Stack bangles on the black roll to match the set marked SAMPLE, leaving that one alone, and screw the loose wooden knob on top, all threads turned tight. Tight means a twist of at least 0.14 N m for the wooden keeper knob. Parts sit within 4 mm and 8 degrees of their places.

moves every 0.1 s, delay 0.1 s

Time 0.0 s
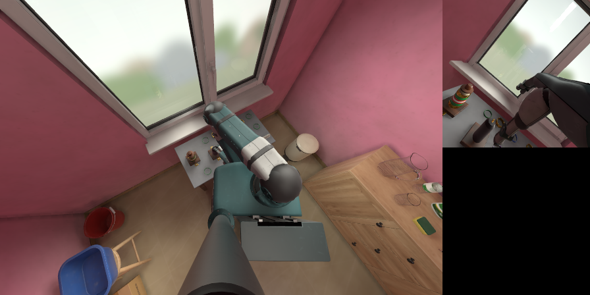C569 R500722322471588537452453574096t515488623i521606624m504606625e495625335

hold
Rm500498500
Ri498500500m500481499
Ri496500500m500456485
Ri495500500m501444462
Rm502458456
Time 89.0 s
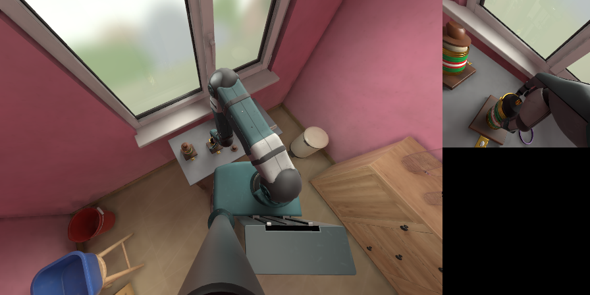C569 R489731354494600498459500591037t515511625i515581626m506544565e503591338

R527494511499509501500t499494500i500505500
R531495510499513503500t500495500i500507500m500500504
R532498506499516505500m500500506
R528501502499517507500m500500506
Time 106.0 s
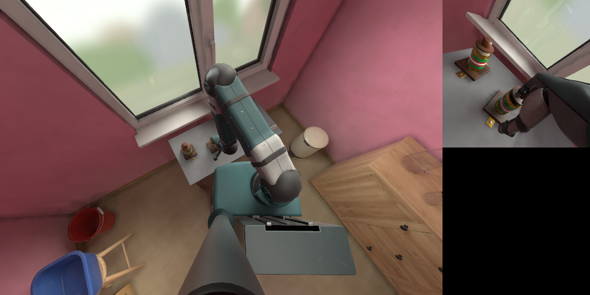C568 R492722340499600502446498584044t515504625i515583626m507543574e501584335

Ri502505500
Ri502504500
Ri501504500
R498503499i501504500
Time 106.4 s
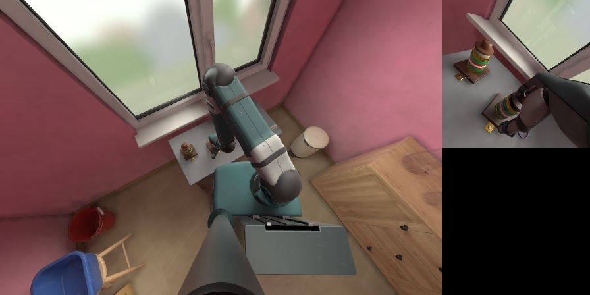C569 R490722342499600501445499584047t515504625i516587625m507543574e500583334

hold
R498503503499500499500
R497503510499501499500i501502500
R498503516499502499500
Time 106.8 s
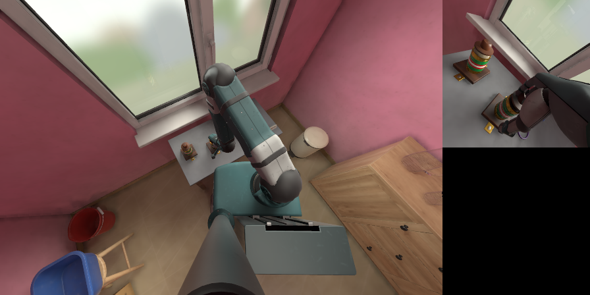C569 R490722343499600501445499584048t515504625i516590625m507543574e500583334

R502503517499503499500
R508503515499504499500i500501500
R514503510499505500500
R518503503499505500500i499501500
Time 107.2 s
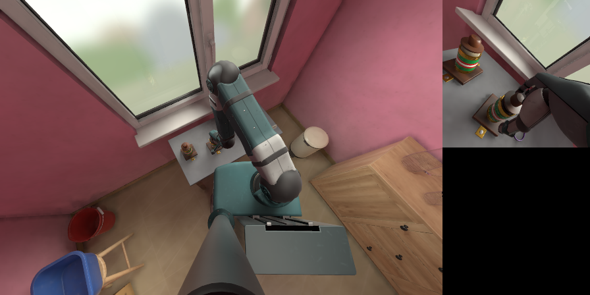C569 R491722349499600501449499586048t515504625i517590625m507543574e503583335

R519503495499504499500
R517502489
R512502484i499494501
R506502482499499499500i499493501
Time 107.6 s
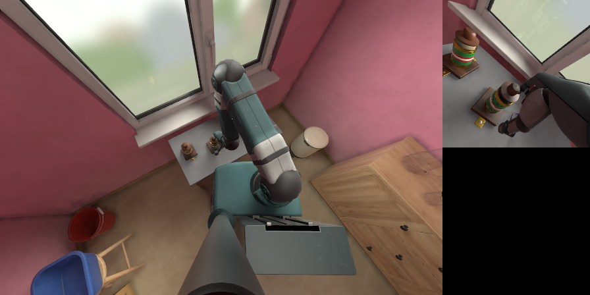C569 R498723346499600501454499589051t515504625i515595625m507543574e506584337

R498502481499497499500i501491502
R491502483499495499500i503491502
R484502489499494499500i504493501
R479503495499493499500i504495501
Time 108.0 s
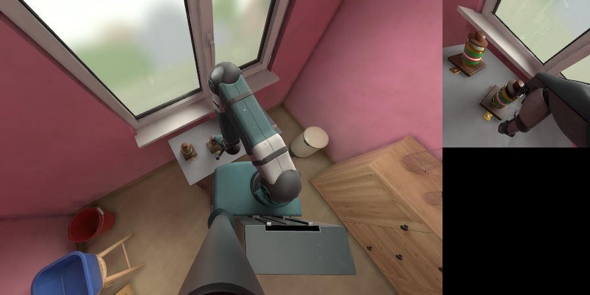C569 R497723340499600501450499587047t515504625i512588626m507543574e503585337

R477504503i504499500
R480504510499497499500i504503500
R486504516i504507500
R492504519499501499500i503513500
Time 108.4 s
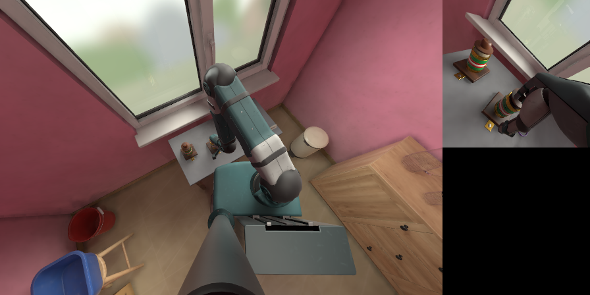C568 R490722342499600501446498584041t515504625i516576625m507543574e500584335

R499504519498503499500i501517500
R507504518499505500500i500523500
R514504516499506500500i497529499
R520504513500506500500i494533498
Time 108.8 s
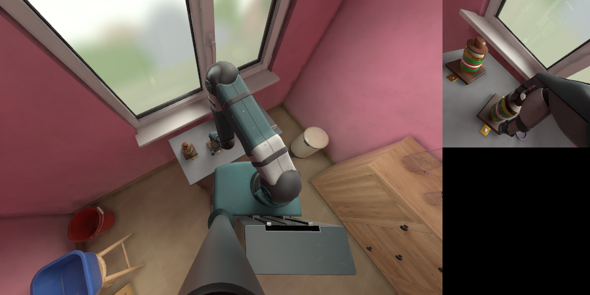C568 R491722347500600500448499585038t515504625i522570625m507543574e502583336

R524504508500506500500i490534497
R524504507499506500500i485532495
R521504511i481528494
Ri477522493
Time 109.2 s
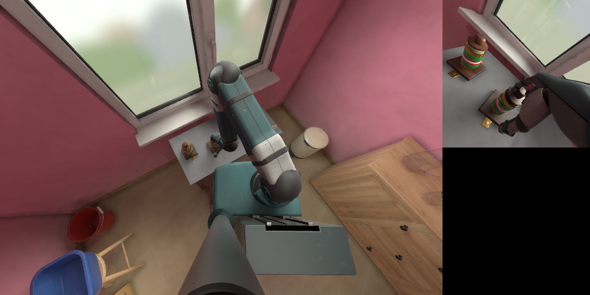C568 R495722344500600500450500587048t515504625i531590626m507543574e504584337

Ri473519494
R513503517i469514494
Ri466510494
Ri464506494
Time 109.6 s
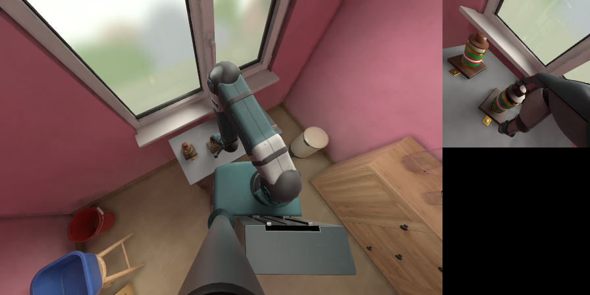C568 R495723344500600501449500586052t515504625i534598625m507543574e504584337

R512496517500504499500i462504494
R510489518501501498500i463502495
R507485519503496495500i464501495
R505484517505490493500i465498495
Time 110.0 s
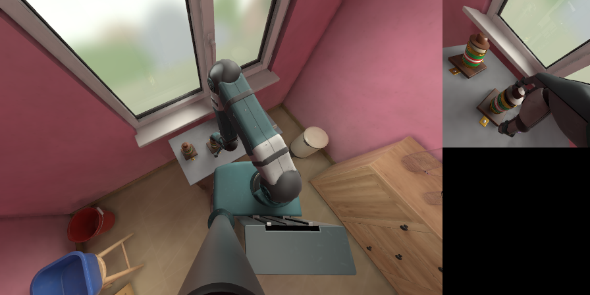C568 R495720345503600503446499584055t515504625i523604624m507543574e505582336

R501490509507486491500i494490500
R493494505508483491500i502490502
R490496504509482491500i504491502
R491497504510482492500
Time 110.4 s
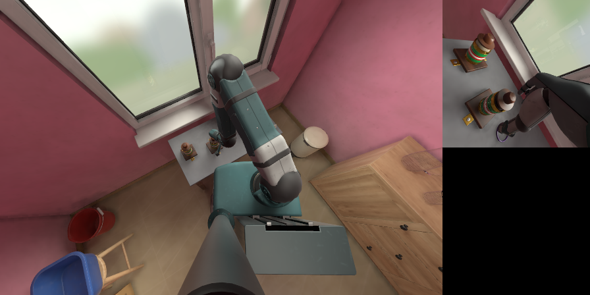C569 R494716349514598515428500569050t515504625i512594624m507543574e505577333

R491497504511482492500
R490497504512483492500
R491498504511485494500
R493499503510488495500
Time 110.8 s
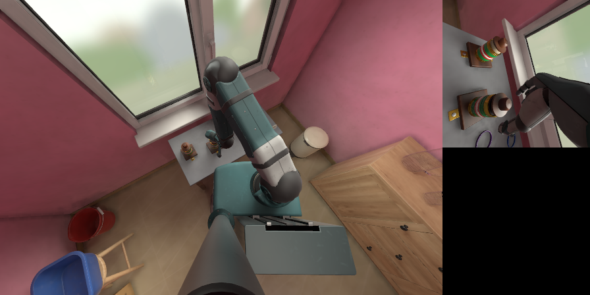C569 R490715351519593532414500551048t515504625i515590625m507543574e501577331

R496499502506492497500
hold
hold
hold
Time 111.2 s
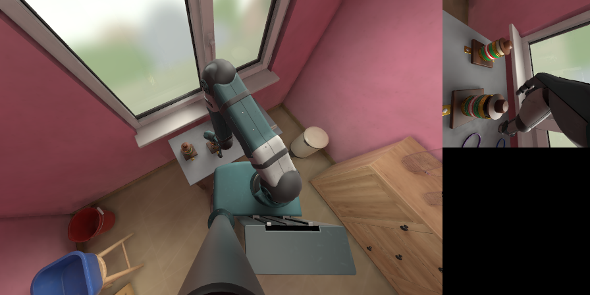C569 R488714353519588543408500540048t515504625i515590625m507543574e500578331

hold
Rt500498500i502503501m499500507
Rt500492500i505509501m498506526
Rt500487499i506510500m498531545
Rt500487498i506509499m498556542
Rt500491498i505508498m501555524
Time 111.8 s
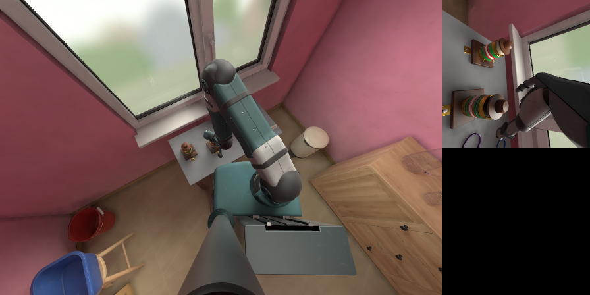C569 R488714352519588543409500540069t515494624i520599626m503558611e500578331

Ri503506499m503535506
Rm503515500
hold
hold
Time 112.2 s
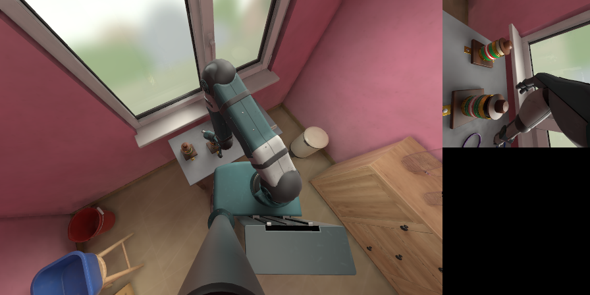C569 R488714352519588543409500540096t515488623i524606624m506605625e500578331

R500504500t500504501i500496501m500498500
R500508500t500518502i500485501m500488500
R500511500
R501511500t500514501i500488500m500488500
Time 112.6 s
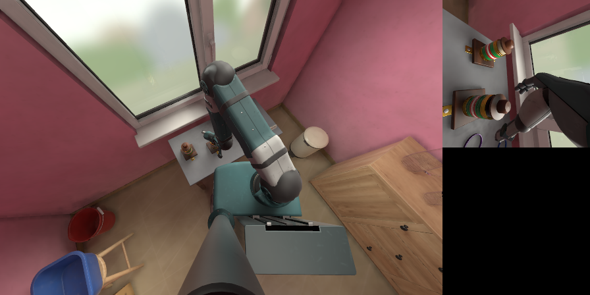C569 R488717352519588543409500540085t515497624i523596626m507599625e499580332

R500510500t500511500i500489500m500488500
R500509500t500511500i500488500m500488500
R500506500t500512500i500488500m500488500
Rt500510500i500489500m500488500
